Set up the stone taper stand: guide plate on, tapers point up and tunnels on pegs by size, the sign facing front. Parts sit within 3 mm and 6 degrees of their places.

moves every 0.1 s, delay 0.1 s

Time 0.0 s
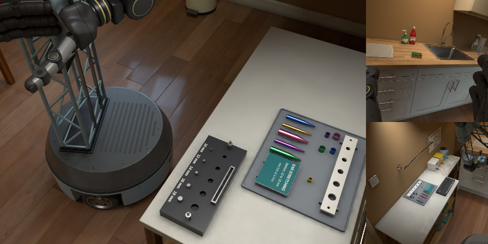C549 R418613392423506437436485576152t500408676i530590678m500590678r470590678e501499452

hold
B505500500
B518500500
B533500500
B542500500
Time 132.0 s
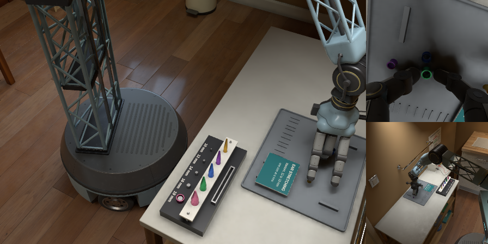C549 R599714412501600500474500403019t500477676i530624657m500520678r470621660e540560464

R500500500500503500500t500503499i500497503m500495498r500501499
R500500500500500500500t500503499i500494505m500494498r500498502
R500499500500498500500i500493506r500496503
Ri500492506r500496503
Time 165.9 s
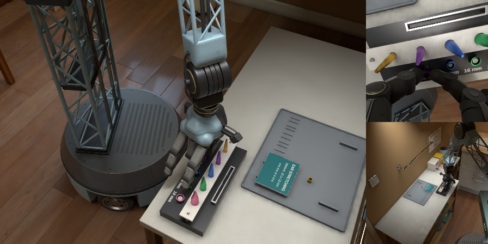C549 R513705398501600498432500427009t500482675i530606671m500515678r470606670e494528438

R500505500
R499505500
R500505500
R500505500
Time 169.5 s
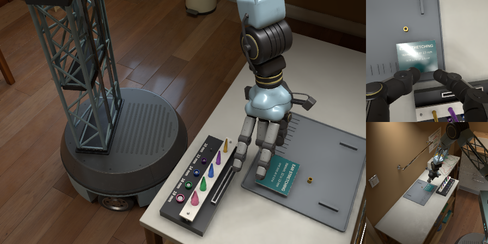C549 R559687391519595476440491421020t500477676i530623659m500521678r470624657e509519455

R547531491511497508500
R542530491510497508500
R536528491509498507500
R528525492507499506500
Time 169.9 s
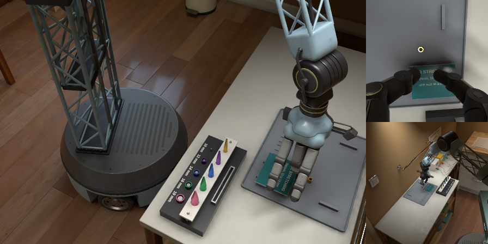C549 R578700388507599491444497417020t500477676i530623659m500521678r470624657e523541453

R519521492505500504500
R512515493503500502500
R507509496502500501500
R503504498
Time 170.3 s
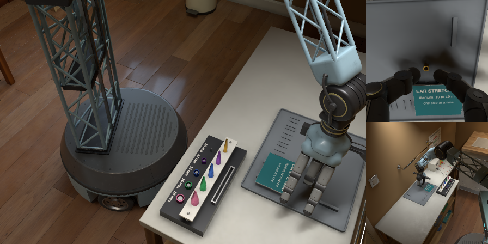C549 R585708385501600499444500417020t500477676i530623659m500521678r470624657e529560451

R501501500
hold
hold
R500500500
R499502501
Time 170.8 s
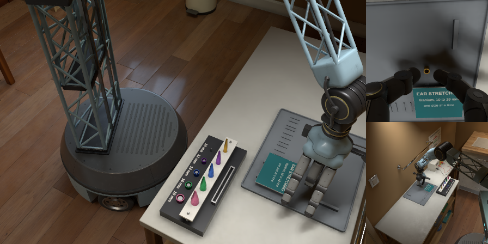C549 R586709385501600499444500417020t500477676i530623659m500521678r470624657e529562451

R498504501
R497505502
R498505502
R498506502
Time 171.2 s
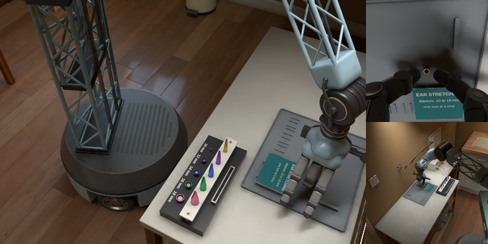C549 R585710386501600499444500417020t500477676i530623659m500521678r470624657e529562451

R499506501
R499506500
R499505500
R500505500
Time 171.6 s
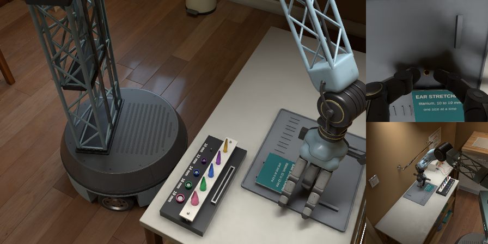C549 R585713386501600499444500417020t500477676i530623659m500521678r470624657e529564450

R500504500
R500505500
R500504500499500500500
R500500500500500500500
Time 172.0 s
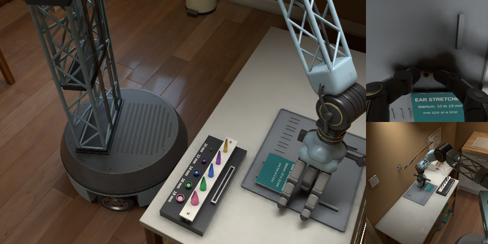C549 R585714386501600499444500417020t500477676i530623659m500521678r470624657e530565450

hold
hold
hold
hold
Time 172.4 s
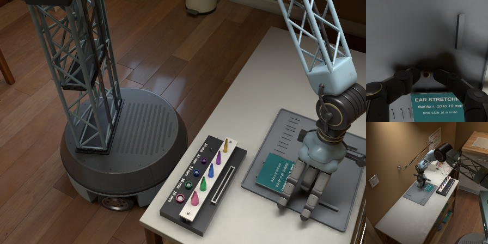C549 R585714386501600499444500417020t500477675i530623659m500521678r470624657e529565450

hold
R500500500499498500500t500502500i500502498m500498500
Rt500504500m500496500
Rm500496500
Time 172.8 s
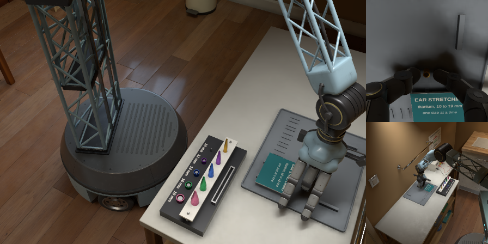C549 R585714386501600499445499416019t500478675i530623659m500520678r470624657e530565450

R500500500500502501500t500504500m500496500
R500500500500503501500t500504500m500496500
R500500501500503500500t500502500i500502498m500496499r500498501
R500500501500500500500t500503499i500498502m500494498r500495504
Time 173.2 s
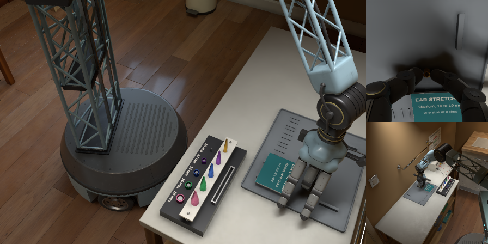C549 R585714386500600498443499418010t500482675i530622660m500515678r470624657e530565451

R500500500500498500500t500503499i500496503r500493506
R501499500i500495504r500492506
R500498500i500496503r500492506
R500496500i500499501r500492506
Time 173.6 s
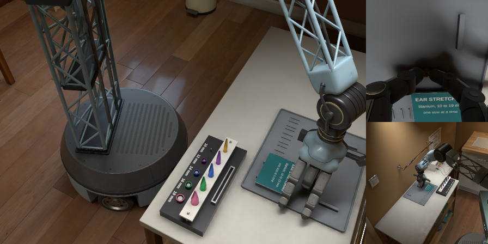C549 R585714386501600499444499417008t500483675i530614666m500514677r470616664e530565451

R500495500r500492505
R500492500r500493504
R500490501
R500489501
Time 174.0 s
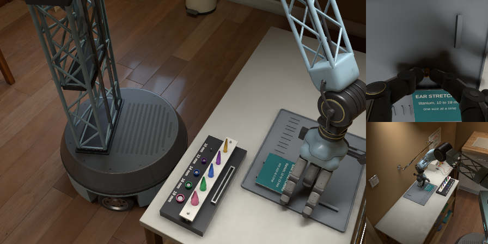C549 R585711386501600498444499417008t500483675i530614666m500514677r470607670e530563451

R500490501
hold
R500497500
hold
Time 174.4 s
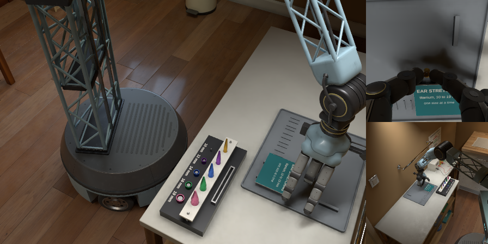C549 R585708386501600498444499417007t500483675i530614666m500514677r470606670e530560452

hold
R496496502499500499500
R492491504498500498500
R485483507496500496500
R479478510494501494500
